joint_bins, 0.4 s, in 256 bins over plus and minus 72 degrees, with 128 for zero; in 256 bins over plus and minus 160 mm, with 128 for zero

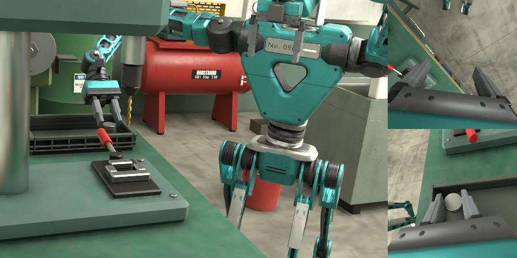R joints 53 101 -78 104 -26 39 -88, 400 -407 70, 54 60 -59, 74 -67 0, 39. L joints 128 14 -97 82 126 -97 69, 410 13 317, 0 0 -100, 0 100 0, 94. Torso joints 187. Camera 1684 278 509, -90 -31 -29, -35 93 10

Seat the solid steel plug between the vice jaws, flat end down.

120 130 159 141 99 122 181 0 128 128 128 128 128 128 128 255 128
